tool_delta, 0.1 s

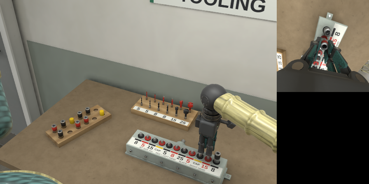R 239 825 840, 0 100 0, -47 0 -88, 20. Base. Camera 942, -1 56 83, 100 2 0

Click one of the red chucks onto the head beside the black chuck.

R500500515500500500480
